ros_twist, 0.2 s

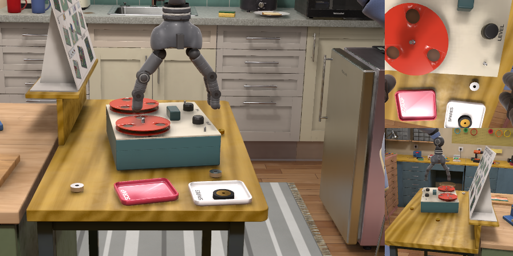R 642 104 161, -1 0 -100, -92 -39 1, 149, tips 0 -86 177, 15 85 178, -15 85 178. Base. Camera 355 1443 512, 18 -94 -29, -98 -19 2

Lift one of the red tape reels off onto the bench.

twist: {linear: {x: 0.143, y: -0.047, z: -0.001}, angular: {x: 0.01, y: -0.03, z: -0.04}}
gripper: {position: 0.148}
thumb: {thumb_x: 0.000, thumb_y: 0.000, thumb_z: 0.000}
index: {index_x: 0.000, index_y: 0.000, index_z: 0.000}
middle: {middle_x: 0.000, middle_y: 0.000, middle_z: 0.000}
cmd_vel: {linear: {x: 0.000, y: 0.000}, angular: {z: 0.00}}
